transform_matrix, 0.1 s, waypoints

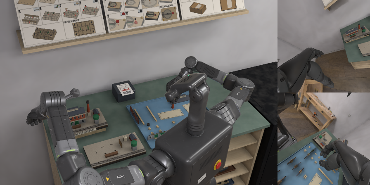R 391 -379 205, 2 12 -99, 11 99 12, 13, tips 15 33 125, 24 61 126, 7 61 126, -10 41 66, -21 39 59. L 381 394 501, 0 0 -100, -100 0 0, 96, tips 15 12 123, 21 -106 124, 4 -106 125, -13 -107 122, -28 -104 102. Base. Camera -587 888 1454, 56 -57 -60, -71 -71 1
right matrix: -0.993 0.113 0.015 0.391 0.115 0.986 0.118 -0.379 -0.002 0.119 -0.993 0.205; gripper: 0.013; thumb: 0.015 0.033 0.125; index: 0.024 0.061 0.126; middle: 0.007 0.061 0.126; ring: -0.010 0.041 0.066; little: -0.021 0.039 0.059
left matrix: 0.001 -1.000 -0.003 0.381 -1.000 -0.001 -0.002 0.394 0.002 0.003 -1.000 0.501; gripper: 0.096; thumb: 0.015 0.012 0.123; index: 0.021 -0.106 0.124; middle: 0.004 -0.106 0.125; ring: -0.013 -0.107 0.122; little: -0.028 -0.104 0.102
base: 0.000 0.000 0.000

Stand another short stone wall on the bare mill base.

right matrix: -0.880 -0.473 -0.047 0.348 -0.476 0.876 0.083 -0.373 0.001 0.095 -0.995 0.149; gripper: 0.014; thumb: 0.015 0.032 0.125; ring: -0.010 0.041 0.065
left matrix: 0.001 -1.000 0.000 0.381 -1.000 -0.001 -0.002 0.394 0.002 0.000 -1.000 0.502
